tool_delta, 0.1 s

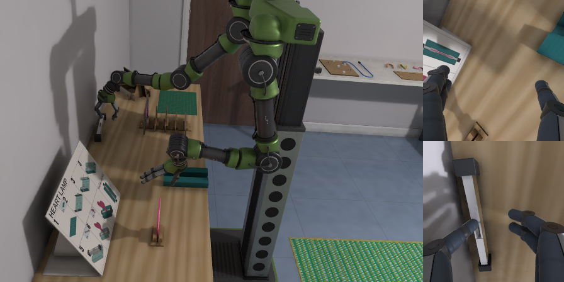R -456 1032 1830, 0 100 0, 99 0 12, 46, tips 0 -32 145, 12 31 147, -12 31 147. L -119 999 1268, -56 82 11, 75 46 47, 126, tips 0 75 145, 12 -74 147, -12 -74 147. Base. Camera 1098, 5 53 85, 100 -10 0

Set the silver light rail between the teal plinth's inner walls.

R481495496515501500490t500505500i500495500m500495500 Lt500500500i500500500m500499500 B500500500
